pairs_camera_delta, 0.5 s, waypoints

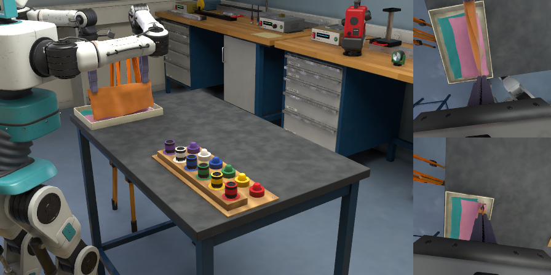R -244 -229 1879, 2 92 39, 53 32 -79, 2. L -421 -183 1778, 2 92 38, 53 32 -79, 2. Base. Camera 628, -2 -92 -39

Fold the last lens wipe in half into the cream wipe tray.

R: position x=-14 y=+13 z=+33 rotation rx=+0.1 ry=+0.0 rz=-0.1 grip=-2 | L: position x=-14 y=+13 z=+32 rotation rx=+0.0 ry=-0.4 rz=-0.1 grip=+2 | base forward=+0 left=+0 turn_left=+0.0
